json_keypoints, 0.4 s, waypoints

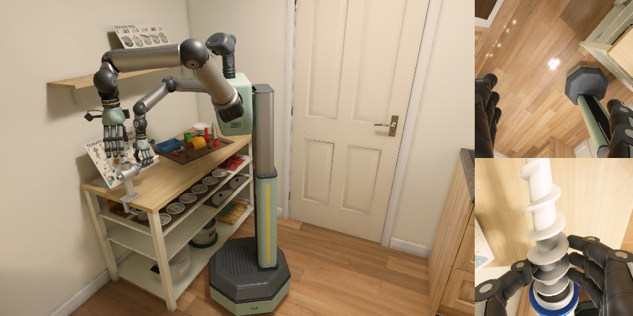R 583 -81 160, 9 16 -98, -83 56 1, 33, tips 0 -25 145, 23 23 146, 0 25 147, -23 22 147. L 497 460 488, 0 0 -100, 0 -100 0, 126, tips 0 76 145, 23 -74 147, 0 -74 147, -23 -74 147. Base. Camera 140 1506 886, -6 -90 -42, -99 9 -5
{"right": {"points": [572.3, -99.6, 278.1, 605.0, -95.8, 159.7, 561.5, -66.1, 160.4], "thumb": [0.0, -25.3, 144.7], "index": [23.0, 23.1, 146.5], "middle": [0.0, 25.0, 146.8], "ring": [-23.0, 22.4, 146.5]}, "left": {"points": [496.8, 460.6, 608.4, 496.6, 387.3, 488.5, 496.6, 533.4, 488.2], "thumb": [0.0, 75.7, 144.9], "index": [23.0, -74.1, 146.5], "middle": [0.0, -74.1, 146.5], "ring": [-23.0, -74.1, 146.5]}, "base": [0.0, 0.0, 0.000]}

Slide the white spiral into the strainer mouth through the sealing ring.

{"right": {"points": [577.6, -90.9, 279.6, 604.3, -82.9, 161.4, 573.1, -61.6, 161.8], "thumb": [0.0, -0.4, 134.3], "index": [23.0, 6.6, 141.0], "middle": [0.0, 9.6, 142.0], "ring": [-23.0, 9.3, 142.3]}, "left": {"points": [496.8, 460.5, 608.4, 496.6, 387.2, 488.5, 496.7, 533.3, 488.3]}, "base": [0.0, -0.1, 0.000]}
